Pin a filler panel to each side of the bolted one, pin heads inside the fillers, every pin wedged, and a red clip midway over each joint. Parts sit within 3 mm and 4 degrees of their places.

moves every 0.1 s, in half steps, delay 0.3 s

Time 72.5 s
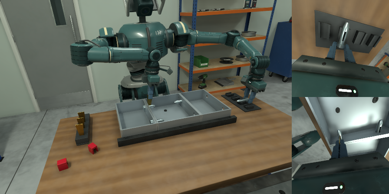C527 R502602448489599498522501402002e436539429 L633622460497599511479489597025e633549526

R498510500
R498510500
R498510500
R500508500500500500522
R500504500
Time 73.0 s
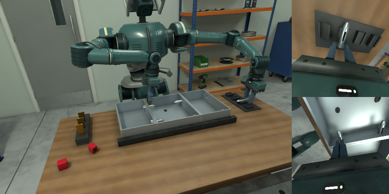C527 R501606448489599498522501402002e436541429 L633622460497599511479488597025e633549526

R500502500
hold
hold
hold
hold
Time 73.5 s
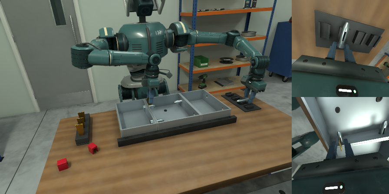C527 R501607448489599498522501402024e436541429 L633622460497599511479488597025e633549526

hold
R500486500 L500488500
R498470500 L498468500
R491446496 L493438496
R480430489e470456508 L481418492
R452448477498500498500 L458424478498500500500
R423478467501500496500 L432444466496500499500
R409494459501500496500 L413468458496500499500
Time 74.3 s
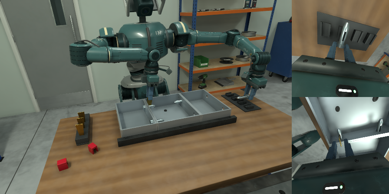C527 R501600448489599498522501402024e434538429 L633615460497599511479489597025e633548527

R407498457 L406488453496500499500
R407500457500500498500 L406500453496500499500
R409502459501500496500 L406502453494498501500e484498435
R409502459 L404500452494500501500
R407500457500500498500 L404498452494500499500
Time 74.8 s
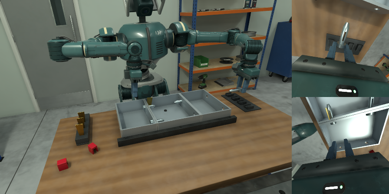C527 R478593438492600498522500402024e404536440 L612602449499600508478492597025e631547515

R407500457 L406500455494500499500
R407500457500500498500 L409500455494500501500
R409500459501500496500 L428506464
R409502459 L448510474498500500500
R411502458500500498500 L469514485498500500500
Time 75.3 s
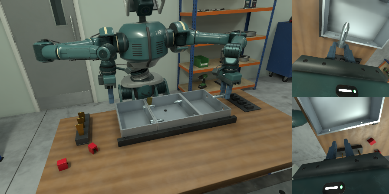C527 R453593426496600499522500402024e384539457 L586602435500600502478498598025e624548495

R416502461500498498500 L483514492
R435508471500500498500 L493512496
R455516480 L498508500
R474518488500500500500 L500504500
R487516495
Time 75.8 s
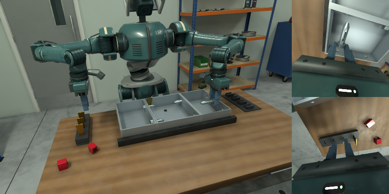C527 R430593415499600500523500403024e377541468 L575605430500600501478500597025e620550489

R497512497
R498508498
R500504500
hold
hold
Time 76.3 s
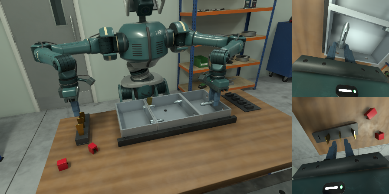C527 R423597412500600501522501403024e376543470 L575606430500600500478500598025e620550489

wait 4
R506510501 L500514500
R510524502498502500489 L500532500502498500500
R509534504 L498548500
R505536503 L494552499502498500500
R502530500 L484536499
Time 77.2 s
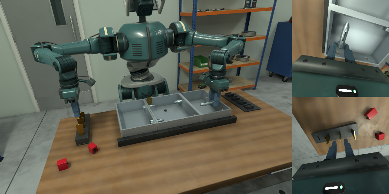C527 R424599412500600500522500402024e376543470 L575607430500600500478500598025e620551489

R500520500 L472518496502500500500
R500512500 L463504492e483496476
R500508500500500500487e500494500 L459500491e489492483
L453498490e475502472
R500500498 L449498489
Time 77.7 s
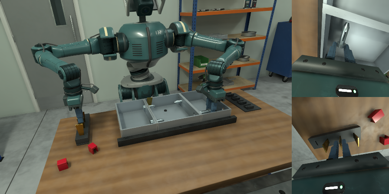C527 R425607413500600500521500402013e376545469 L570618429500600503477497597025e616555484

L461498491
L477498493500500502500
L487500495
L491500496500500500514
L497500497500500500513
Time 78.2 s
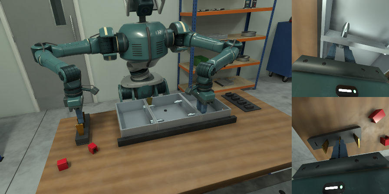C527 R425608413500600500521500402002e376543469 L560618427500600503477497597025e611555479

hold
hold
hold
hold
hold
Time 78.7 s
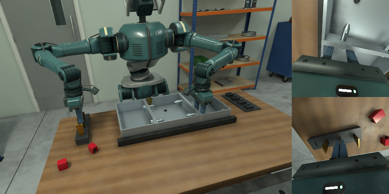C527 R425608413500600500521500402002e376543469 L558618426500600503477497597038e610556477

hold
R498488500 L514494503
R498468500 L531486509
R500438500 L554476524498500500500
R506416501 L569474540
R525410499 L569482560498500500500
R549422499500500502500 L559492575498500500469
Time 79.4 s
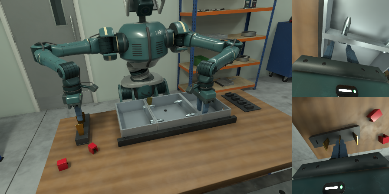C527 R425601413500600500521500402002e376542470 L565615429500600503477497597038e615554482

R576450498 L546498570498500500500
R597478499499500504500 L531500554498502500500
R605496499e556478430 L521502535
R606500501500498502500 L514502521
R604500500500498502500 L508502512
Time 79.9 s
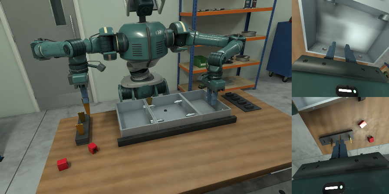C527 R438584413499600499521499402002e380539463 L578612445500600500477500597025e626552499

R604500500499500504500 L505500507
R605500499
R606500501500500502500
R604500500500500502500e590486454
R604500500500498502500e595484461
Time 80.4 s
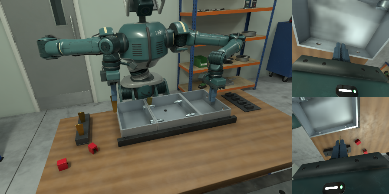C527 R470583413494600499522500402002e403533441 L581612449500600500478500597004e629551506

R604502500499498504500
R598506499
R574516500498500502500
R547524500
R525526499
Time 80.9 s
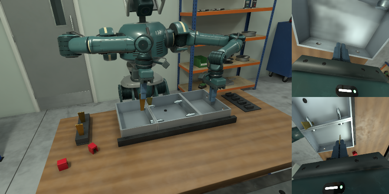C527 R496584414491600499523501403002e425531432 L581612449500600500478500597004e629551506

R511520498
R502514500
R500508500
hold
hold
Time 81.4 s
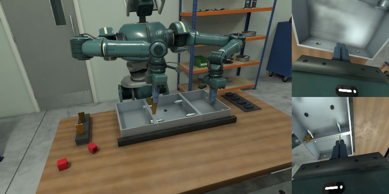C527 R506589413491600498522500403002e437533430 L581612449500600500478500597004e629551506

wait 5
L502500500
L506500501
L508500502
L508500502
L506500501
L506500501
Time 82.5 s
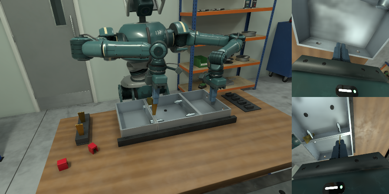C527 R506590413491600498522500403002e437534430 L582612450500600500478500597004e629551507

hold
hold
hold
hold
hold
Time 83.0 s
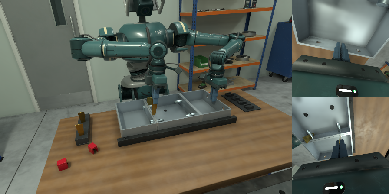C527 R506590413491600498522500403002e437534430 L582612450500600500478500598004e629551508

R509506504 L500500500
R517512508498500502500 L496500499
R519518506
R515522505
R507522504
R502516500
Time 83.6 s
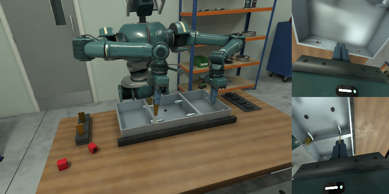C527 R508592414490599497522499403002e439534429 L582612450500600500478500597004e629551507

R500510500
hold
R500502500
hold
hold
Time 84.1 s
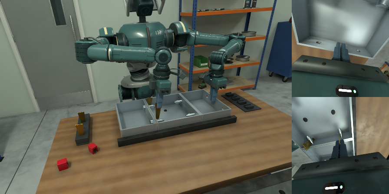C527 R510596415490599497522499403002e441537429 L582612450500600500478500597004e629551507

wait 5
R498502498
R498506498
R500506500
R500506500
R500506500
R500508500
R500510500
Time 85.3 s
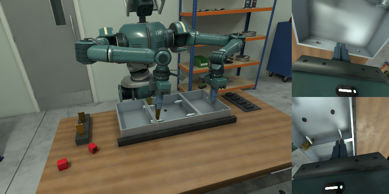C527 R510597415490599497522499403002e441537429 L582612450500600500478500597004e629551507

R498510500
R498510500
R498510500
R500510500
R500510500
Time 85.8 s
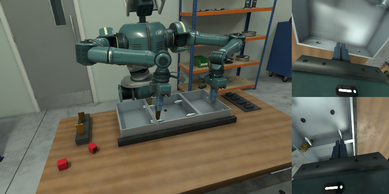C527 R509600415490599497522499403002e441538429 L582612450500600500478500597004e629551507

R500510500
R498510500502500500500
R498510500
R500508500
R500508500
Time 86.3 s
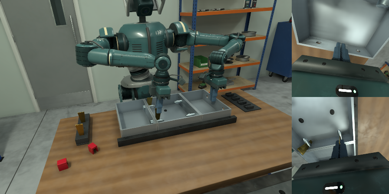C527 R509603414490599497522499403002e441540429 L582612450500600500478500597004e629551507

R500510500
R498510500
R498508500500500500522
R500506500
R500504500
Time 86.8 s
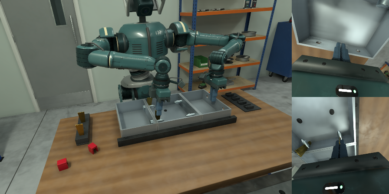C527 R509605414490599498522500403002e441541429 L582612450500600500478500597004e629551507

hold
hold
hold
hold
hold
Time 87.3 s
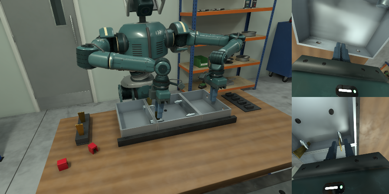C527 R509607414490599498522500403024e441542429 L582612450500600500478500597004e629551507

R500486500 L500486500
R498468502 L502466500
R491442502 L507440504
R477428503 L518422510
R443446508 L542422522
R412476509500500498500 L565432531500500500540
R399494513503500497500 L574442535500500500540
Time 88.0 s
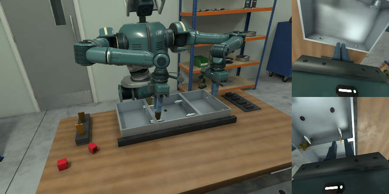C527 R507598415490599497522500403024e440539429 L583602450500600500478500597004e629549508

R397498514503500497500e394498534 L574450535500500500540
R397500512501500496500e396500543 L563462530500500500540
R397502512e401504550 L546472522500500500533
R395502512502500498500e406510557 L530482515
R397500512503500497500e412506565 L519488508
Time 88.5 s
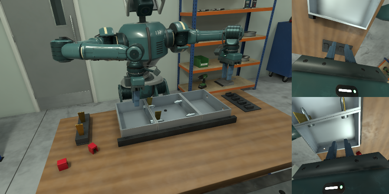C527 R480592418494600498522499403024e410535437 L602585460500600499478501597036e633543526

R397500512e417508572 L511492505
R397500514500500498500 L508496502e497494503
R397500512502500498500
R397498512502500498500
R399500513500500498500
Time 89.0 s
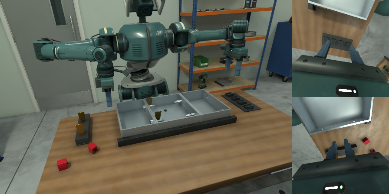C527 R454593421496600499523500403024e390537451 L607582462500600500478500597060e633543530

R405502512500500498500
R422510509
R445516506500500498500
R469518503 L500500500
R485516501
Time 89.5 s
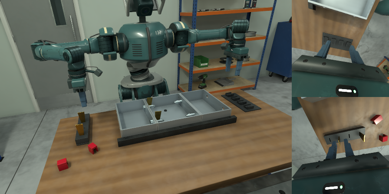C527 R425593424499600500523500403024e372542477 L607582462500600500478500597060e633542530

R494514501
R498508500
hold
hold
hold
